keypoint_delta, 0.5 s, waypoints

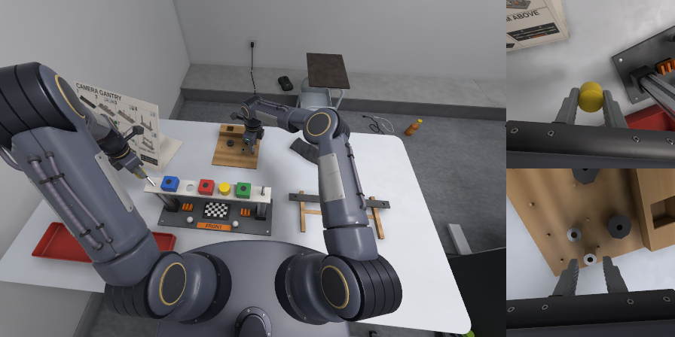R 0 725 572, 0 100 0, 38 0 92, 34. L -416 633 380, 0 100 0, 79 -1 -61, 32. Base. Head 0 58. Camera 788, 0 85 53, 100 0 0

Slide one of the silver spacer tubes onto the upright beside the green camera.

R500532500498500500499501500 L500500500490500507509500493 B500500500 E500499
